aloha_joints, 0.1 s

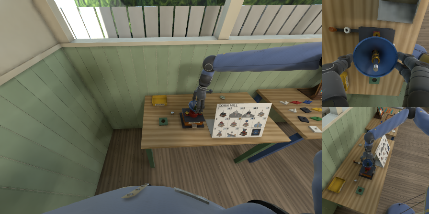R joints 102 37 -117 102 -68 5 -35, 770 -218 968, 0 1 -100, -99 -15 0, 112, tips 0 -70 177, 15 65 178, -15 64 178. Torso joints 799. Base. Camera 137 2 1614, 67 8 -74, 11 -99 0
[1.774, 0.640, -2.046, 1.774, -1.189, 0.083, -0.613, 0.73, 0.000, -0.070, 0.177, 0.015, 0.065, 0.178, -0.015, 0.064, 0.178, 0.799, 0.000, 0.000, 0.000]

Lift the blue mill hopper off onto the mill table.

[1.790, 0.644, -2.037, 1.782, -1.204, 0.094, -0.609, 0.64, 0.000, -0.058, 0.177, 0.015, 0.056, 0.178, -0.015, 0.053, 0.178, 0.799, 0.000, 0.000, 0.000]
